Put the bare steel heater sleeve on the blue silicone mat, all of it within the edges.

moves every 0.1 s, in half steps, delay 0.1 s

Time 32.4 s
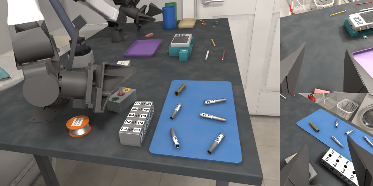C529 R490552374591533524537460416075 L522555537581541457448516416075

hold
R500502502494500501500
R497502503484500498496
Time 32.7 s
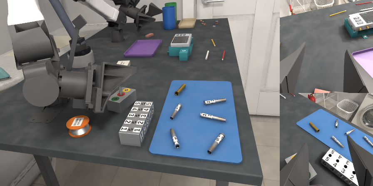C529 R490552374591533524537460416075 L522555537581541457447516416075

R496502509469500499500
R493506513455500500497
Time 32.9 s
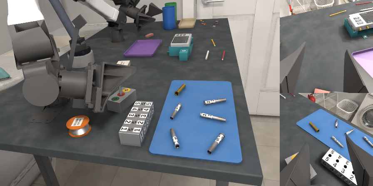C529 R490551374592533523536458417071 L522555537581541457447516416075

R492510517444500502500
R492516517439498505500
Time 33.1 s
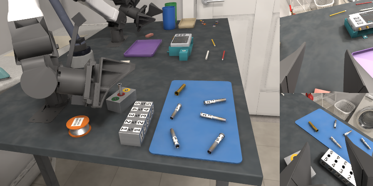C529 R489550375592534519535449422068 L522555537581541457447516416075

R492518517437498507500
R492520519437496508496
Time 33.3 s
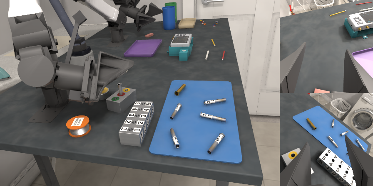C529 R489550377592536514535438429068 L522555537581541457447516416075

R489522520436496510500
R489522520438494513500
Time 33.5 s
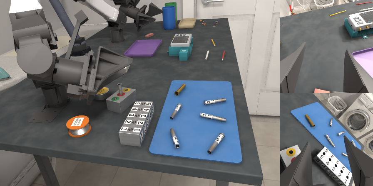C529 R488550378592538509535428440064 L522555537581541457447516416075

R487524524441494516500
R486528528445494518496
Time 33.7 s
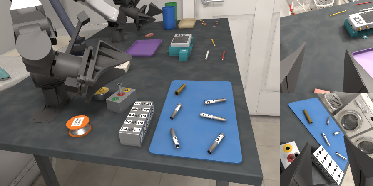C529 R488549379592539504536419453064 L522555537581541457447516416075

R483530531448494521500
R481532531450494524497
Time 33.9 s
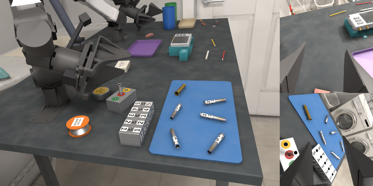C529 R487549380591541499538414467060 L522555537581541457447516416075

R479534530453496526500
R479532528453496528500
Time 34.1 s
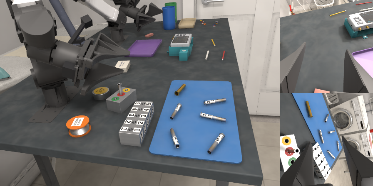C529 R487549382590543495541411479057 L522555537581541457447516416075

R477528528452496530500
R476526523450494532496
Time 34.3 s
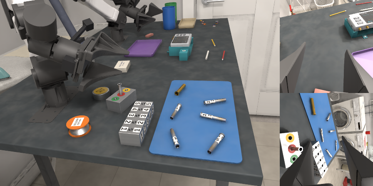C529 R486550385589545492544411490057 L522555537581541457447516416075

R476520517448496533500
R475516511446496533500
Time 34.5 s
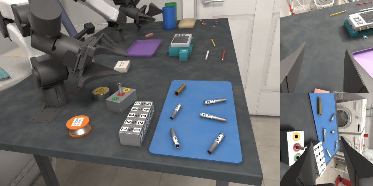C529 R485551388587548490549413502053 L522555537581541457447516416075

R476514505446498533500
R474516498445500535496
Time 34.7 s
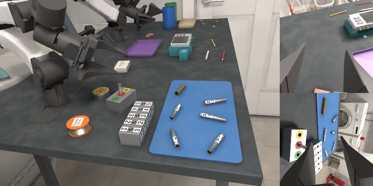C529 R485551391585551488552416515053 L522555537581541457447516416075

R473514492443502536500
R474512488443502536497
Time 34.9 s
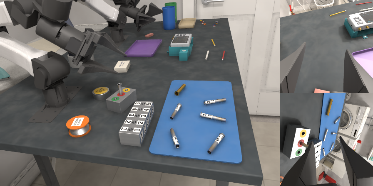C529 R484552394583555486556422527049 L522555537581541457447516416075

R473510482441502536500
R475512474443506536500
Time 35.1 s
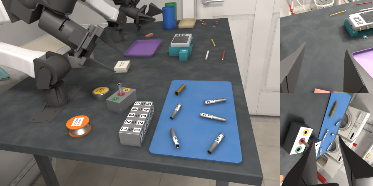C529 R483552396580558484559429540046 L522555537581541457447516416075

R476512470443506536500
R478508469443506535496
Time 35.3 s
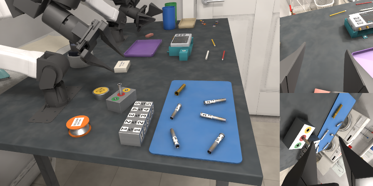C529 R482554397576562480563440550046 L522555537581541457447516416075

R482502469446502533500
R486500472448500531500
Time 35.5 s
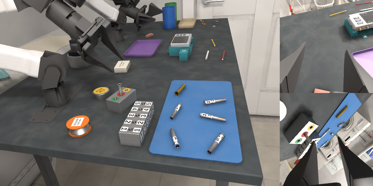C529 R481555397571565474566452558042 L522555537581541457447516416075

R487500475450496532500
R488500479452490532495
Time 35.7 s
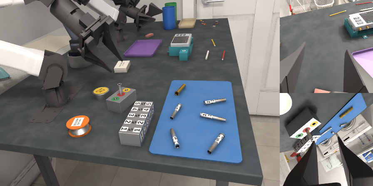C529 R481556396567567468568464564042 L522555537581541457447516416075

R488500481454486533500
R490500481455482535500
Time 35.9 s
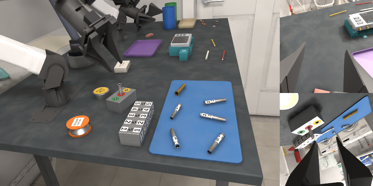C529 R481556396563569464568472567037 L522555537581541457447516416075

R492500482460480534500
R494498480462480531500
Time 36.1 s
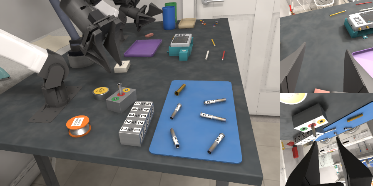C529 R480558396558571460567487573037 L522555537581541457447516416075

R496496483472484525500
hold
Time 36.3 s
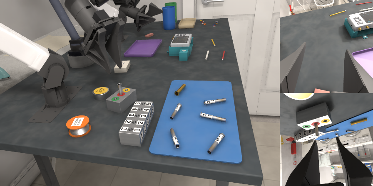C529 R480558395556572458564496577037 L522555537581541457447516416075

hold
hold
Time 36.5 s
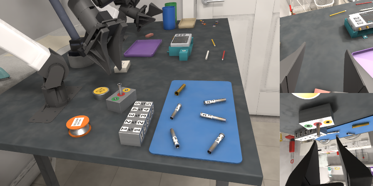C529 R480559395554572457562499578037 L522555537581541457448516416075

R495498485498498500500
R496510481505498495500
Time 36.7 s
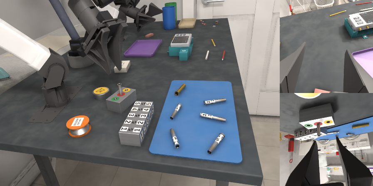C529 R480559395554572457562500579037 L522555537581541457447516416075

R501522469508500492500
R507540467510498492500
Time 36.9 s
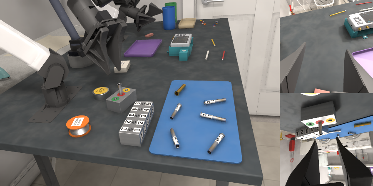C529 R479558392555571456564498577037 L522555537581541457448516416075

R518550473509494498500
R531548482506490499500
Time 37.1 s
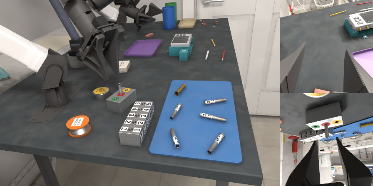C529 R478561389554572456566497575037 L522555537581541457448516416075

R536538494
R537526500
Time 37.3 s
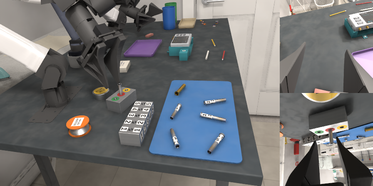C529 R479566386553573457566497575037 L522555537581541457447516416075

R532516503
R523510505
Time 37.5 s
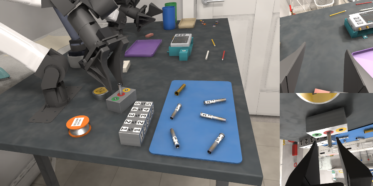C529 R481567386554573458564497577037 L522555537581541457447516416075

hold
R511508505502494498463
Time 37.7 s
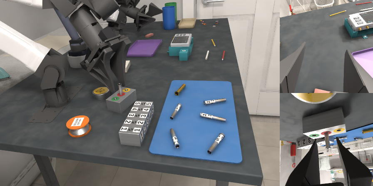C529 R482567386556572459563496577037 L522555537581541457447516416075

hold
hold
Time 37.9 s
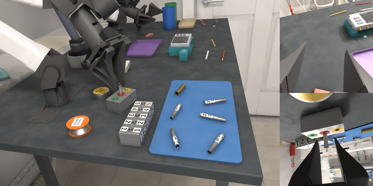C529 R483566386556572459563495578011 L522555537581541457447516416075

hold
hold
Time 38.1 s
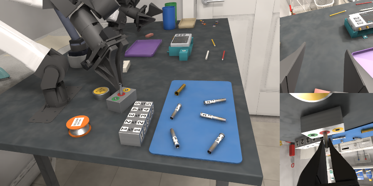C529 R483567386556572459563495578010 L522555537581541457447516416075

hold
R497496503502498502509
R491480502501498506500
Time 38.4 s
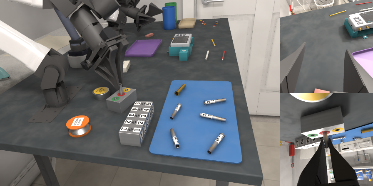C529 R483566386556572459563495578010 L522555537581541457447516416075

R489468502
R489454502
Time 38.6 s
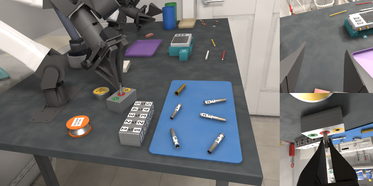C529 R483566386556572459563495578011 L522555537581541457447516416075

R491446502
R489446502
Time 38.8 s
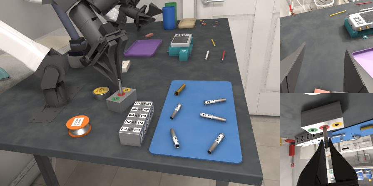C529 R483561386556572459562495578011 L522555537581541457447516416075

R487450501
R485458501
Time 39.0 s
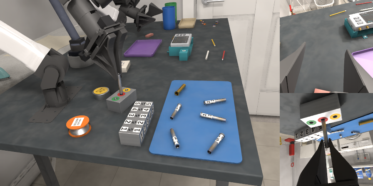C529 R483557386556572459562495578011 L522555537581541457447516416075

R485472501
hold
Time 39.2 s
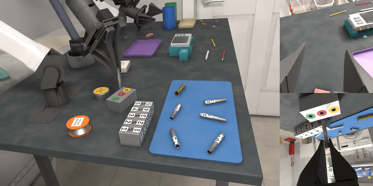C529 R483555386556572459562495578011 L522555537581541457447516416075

hold
hold
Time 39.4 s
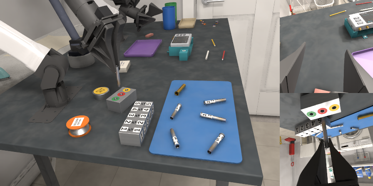C529 R482555386556572459562496578011 L522555537581541457447516416075

R502494502493492511500
R514492503486484515500
